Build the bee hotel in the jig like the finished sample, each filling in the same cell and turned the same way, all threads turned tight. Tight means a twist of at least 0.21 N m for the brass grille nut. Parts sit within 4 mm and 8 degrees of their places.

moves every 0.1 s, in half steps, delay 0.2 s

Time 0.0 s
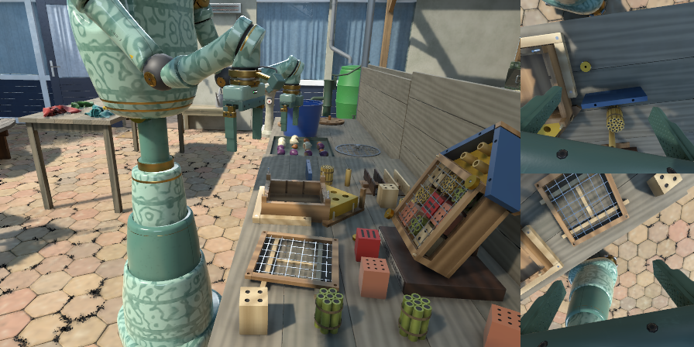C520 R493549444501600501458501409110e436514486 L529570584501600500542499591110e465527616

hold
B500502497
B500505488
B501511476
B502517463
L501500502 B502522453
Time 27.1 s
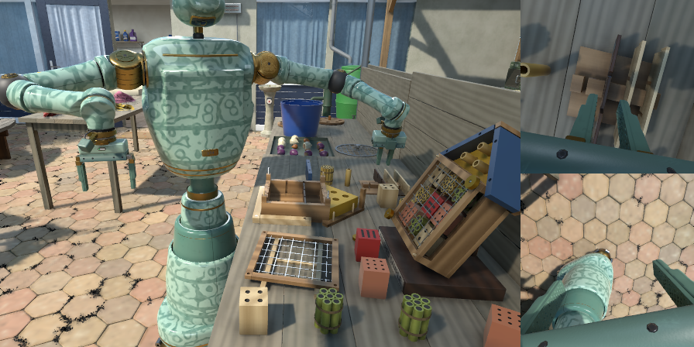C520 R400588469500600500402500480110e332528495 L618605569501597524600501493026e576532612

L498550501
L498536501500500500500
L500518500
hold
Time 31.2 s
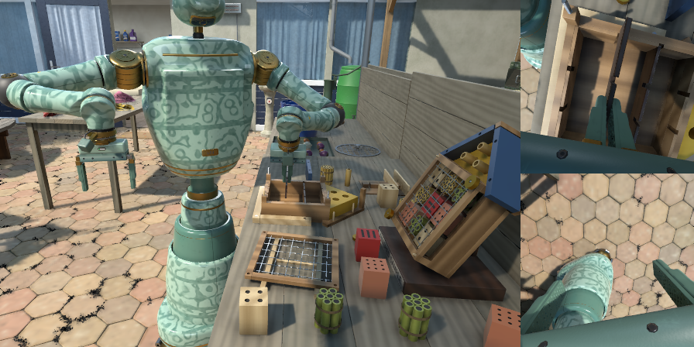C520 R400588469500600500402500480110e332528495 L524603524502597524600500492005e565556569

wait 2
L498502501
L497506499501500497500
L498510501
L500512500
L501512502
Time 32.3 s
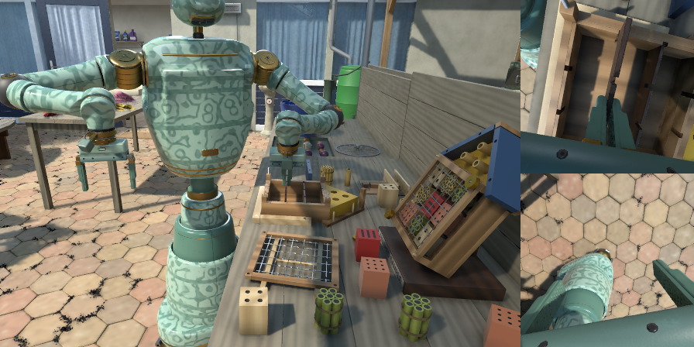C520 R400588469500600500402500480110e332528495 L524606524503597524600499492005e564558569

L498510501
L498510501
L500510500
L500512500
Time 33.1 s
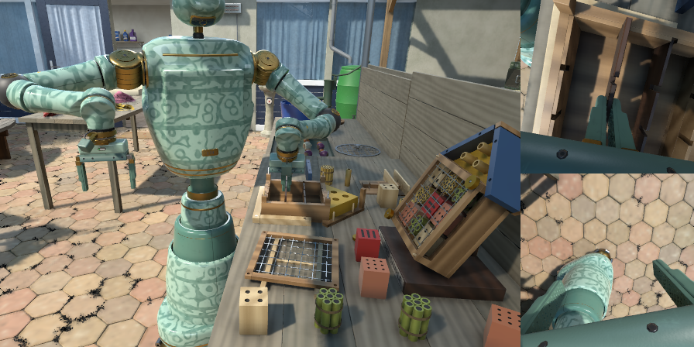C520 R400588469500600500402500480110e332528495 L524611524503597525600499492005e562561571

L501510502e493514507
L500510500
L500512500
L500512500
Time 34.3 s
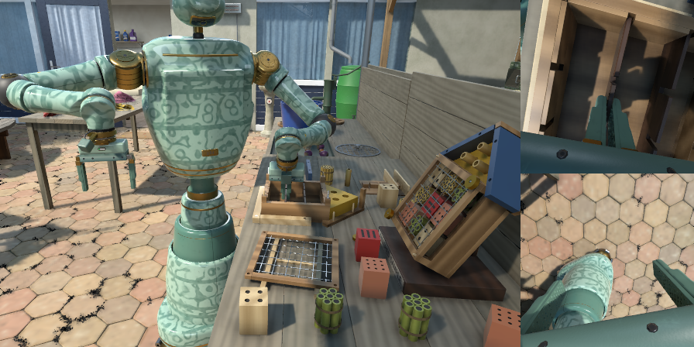C520 R400588469500600500402500480110e332528495 L524618524503597524600499492005e559566573

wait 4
L498500501500500500511
hold
L500498500
L501482502
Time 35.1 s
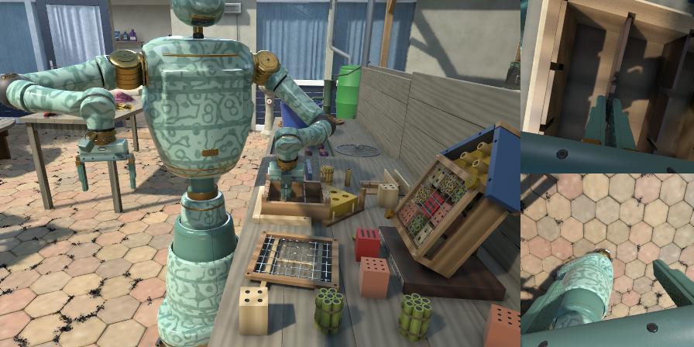C520 R400588469500600500402500480110e332528495 L523618524503597524600499492016e559566573

L501462502
L501440502
L503424501
L519418507e536442493
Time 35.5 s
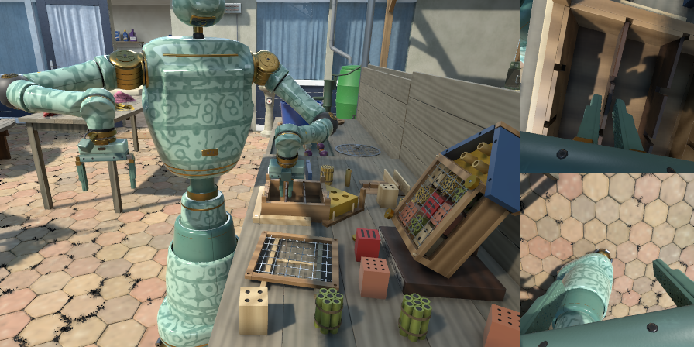C520 R400588469500600500402500480110e332528495 L523613524503597524600499492016e562561571

L542424516e539442515
L568450527e540454546
L588478535501500502510e535470571
L597498541e527480581
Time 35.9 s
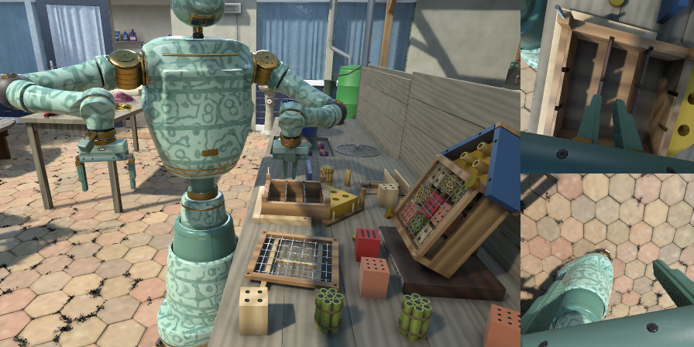C520 R400588469500600500402500480110e332528495 L529596526503597524600499492016e570549574

L599500540e520480581
L599500540e515478574
L599500540
L599502540
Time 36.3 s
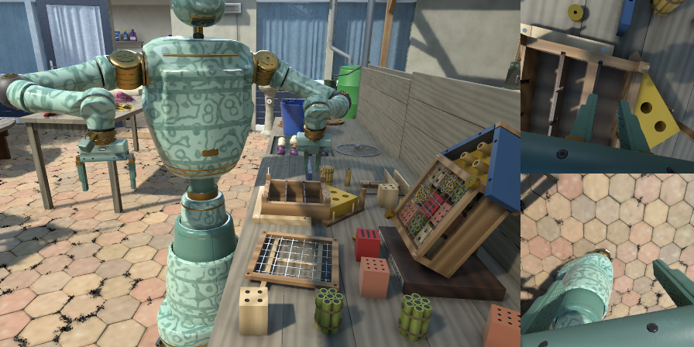C520 R400588469500600500402500480110e332528495 L550595535502597524600500493026e575545591

L597500539
L597500539
L599500540
L599500540
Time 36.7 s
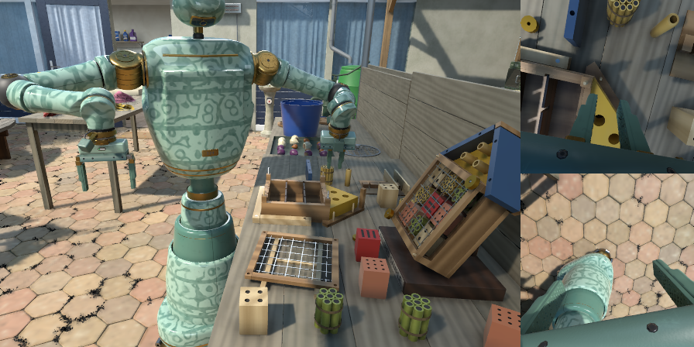C520 R400588469500600500402500480110e332528495 L571595544502597524600500492026e577538603

L597500539500500500500
L597500539
L597500539
L596500540
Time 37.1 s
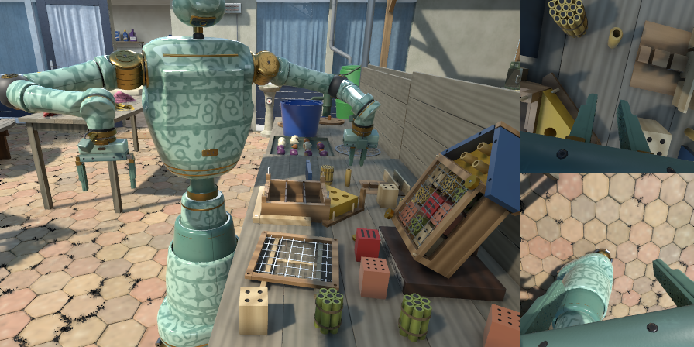C520 R400588469500600500402500480110e332528495 L595595553501597524600500493026e577532609

L597500539e499506498
L595500538e499516491
L588500535
L570500526
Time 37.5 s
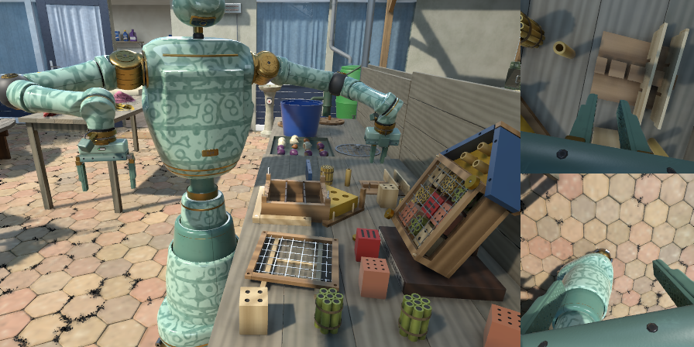C520 R400588469500600500402500480110e332528495 L614595561501597524600500493026e577533609

L548500519
L525500510
hold
hold
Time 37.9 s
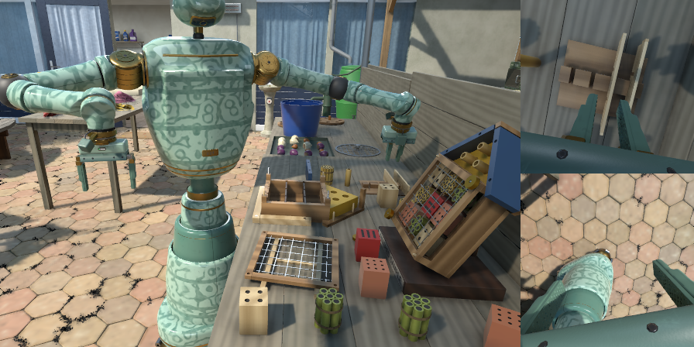C520 R400588469500600500402500480110e332528495 L627595567501597524600500493026e577535606

hold
hold
L502516506
L503536512
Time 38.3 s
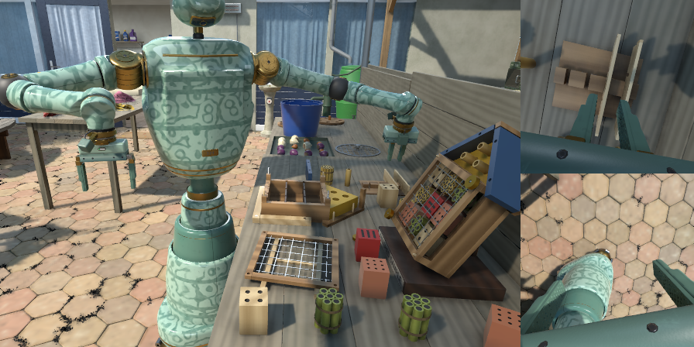C520 R400588469500600500402500480110e332528495 L627595567502597524600500492026e577535606

L502556513
L502568513
L500568507
L499562503
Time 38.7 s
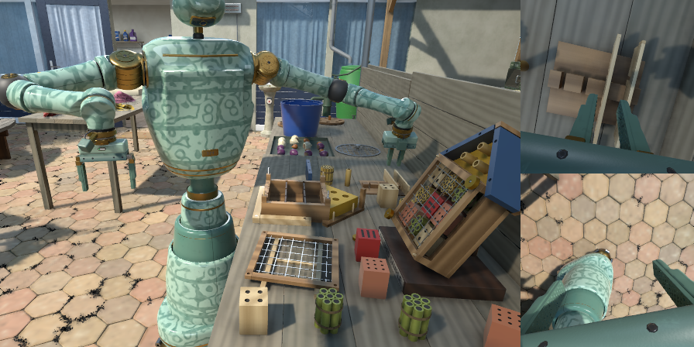C520 R400588469500600500402500480110e332528495 L628606569502597524600500492026e576540605

L500550500
L500534500
L500516500
hold
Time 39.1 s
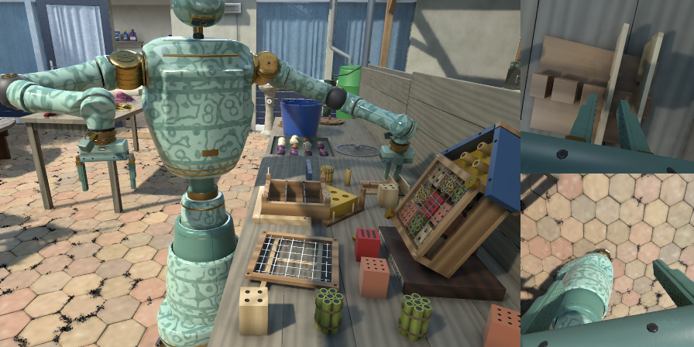C520 R400588469500600500402500480110e332528495 L628617569502597524600500492026e574546602

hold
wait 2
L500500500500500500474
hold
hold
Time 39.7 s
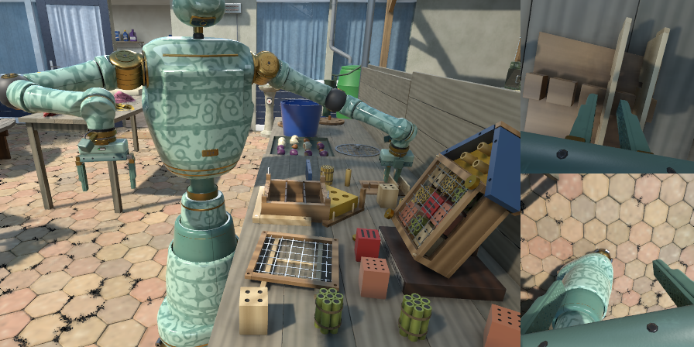C520 R400588469500600500402500480110e332528495 L628618569502597524600500492026e574546602

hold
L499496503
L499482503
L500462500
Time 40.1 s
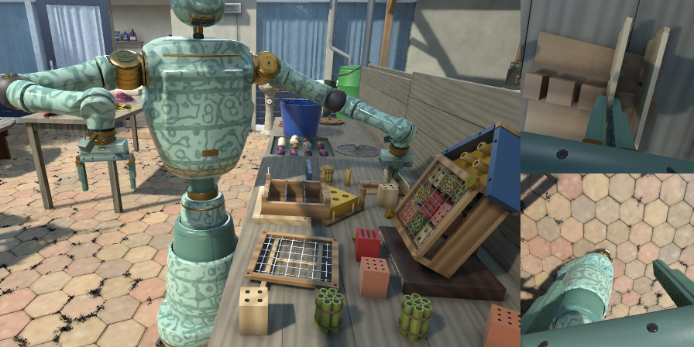C520 R400588469500600500402500480110e332528495 L628618569502597524600500492005e574546602

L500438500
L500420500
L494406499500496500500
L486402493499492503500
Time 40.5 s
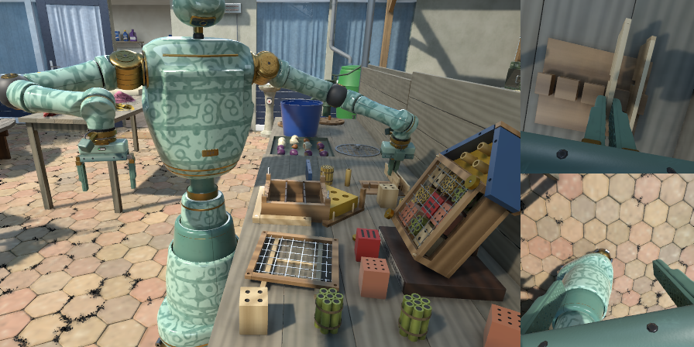C520 R400588469500600500402500480110e332528495 L628604569503597524600499493005e576539606

L461424480499482503500
L436454468501470502500
L421478461501464502500
L418492459500462500500
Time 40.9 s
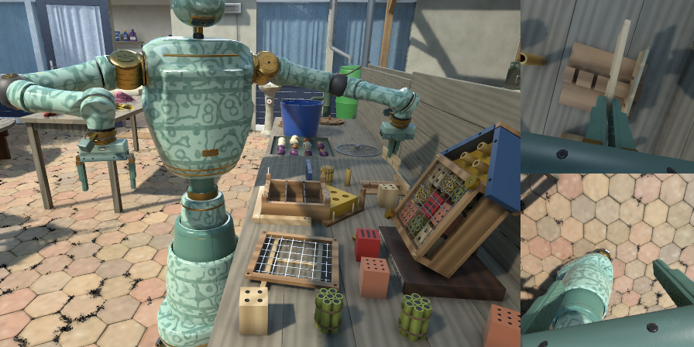C520 R400588469500600500402500480110e332528495 L620590565499597524600500505005e577531609

L416500457500462500500
L416500457499462503500
L416500457499462503500
L418500456501462502500
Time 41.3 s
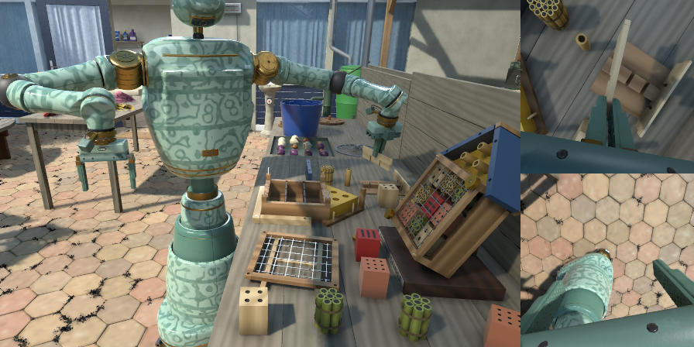C520 R400588469500600500402500480110e332528495 L601589555492597523593499536005e578530609

L418500456500462500500
L416500457498462501500
L416500457498462501500
L418498456499462503500
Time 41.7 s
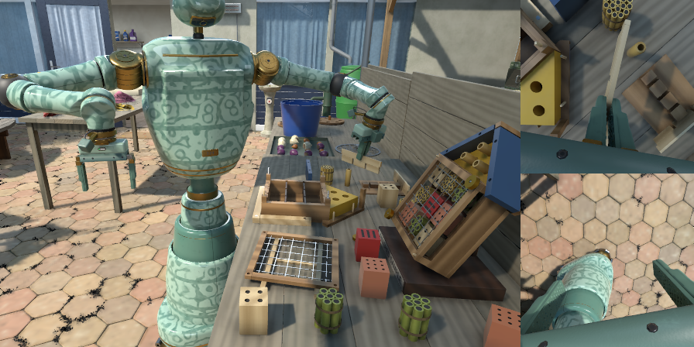C520 R400588469500600500402500480110e332528495 L586590547487597520582499557005e578532606

L418498456501464502500
L418500456500464500500
L418500456500462500500
L419498457498462501500e493526468
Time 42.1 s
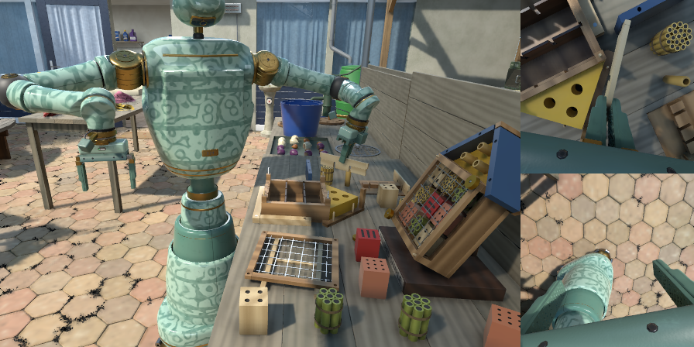C520 R400588469500600500402500480110e332528495 L568590537482597516563499577005e578536601

L421498456498462501500e492528467
L421500456500462500500e494526461
L421498456500462500500e493522457
L421498456500464500500e490522456
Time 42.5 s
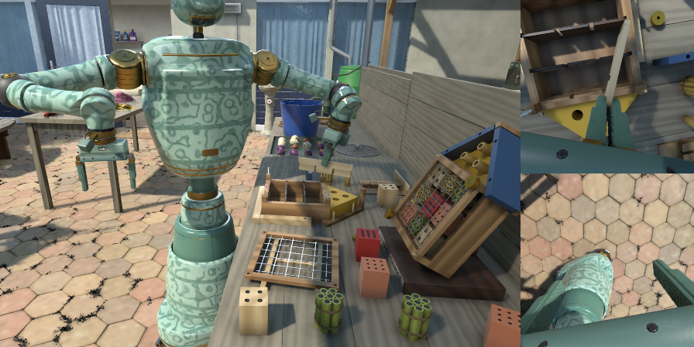C520 R400588469500600500402500480110e332528495 L551590527478597510539500592005e576541593

L422504458498464501500e486526457
L430516463498466501500
L449536474498476501500
L470550484500486500500
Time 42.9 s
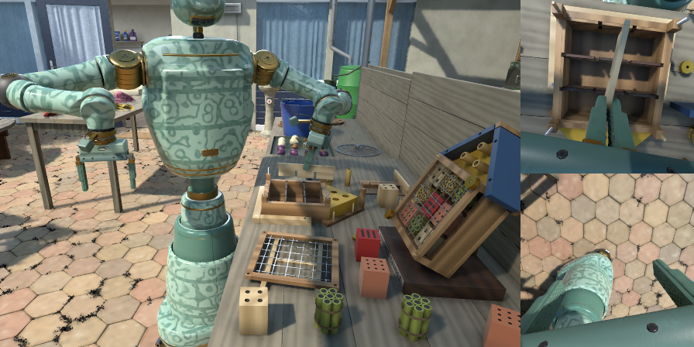C520 R400588469500600500402500480110e332528495 L533592517476597503512500599005e574547583

L487552494
L494542499498498501500
L501522502
L501506502
